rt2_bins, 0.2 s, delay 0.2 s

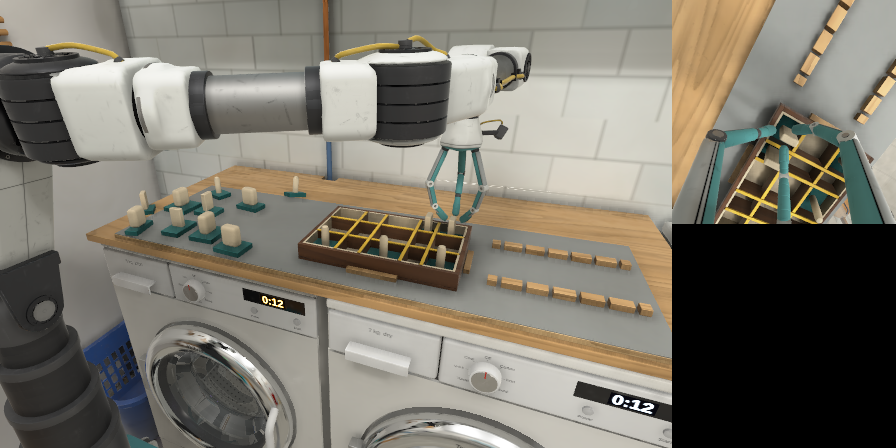R 536 -603 80, -4 -3 -100, -100 -1 4, 28, tips 0 -20 199, 18 10 199, -18 10 199. Base. Camera -273 -678 427, 83 36 -43, 39 -92 -2

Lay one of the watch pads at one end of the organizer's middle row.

0 115 168 131 130 128 130 191 128 128 128 128 128 128 127 129 128 128 128 128
